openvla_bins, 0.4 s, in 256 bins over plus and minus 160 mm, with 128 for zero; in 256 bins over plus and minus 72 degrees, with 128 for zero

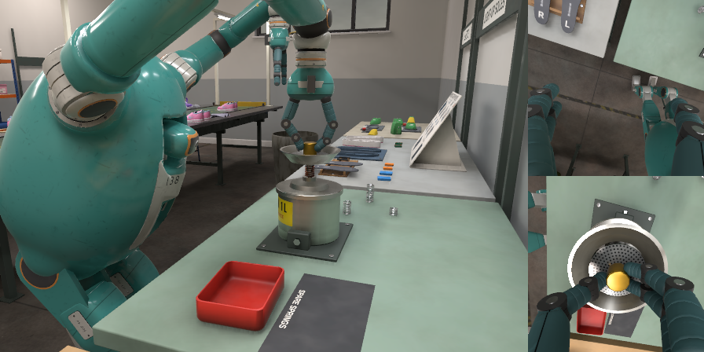R 91 -66 808, 0 97 24, 100 1 -7, 17, tips 0 -17 145, 12 17 146, -12 17 146. L 45 -288 1210, 1 97 24, -11 24 -97, 126, tips 0 75 145, 12 -74 147, -12 -74 147. Base. Camera 333, -1 -97 -24

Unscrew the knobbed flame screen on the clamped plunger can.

129 128 127 128 47 108 4 128 129 127 128 128 128 128 128 128 128 128 128 128 128 128 255 128 128 128 128 128 128 128 128 128 128 128 128
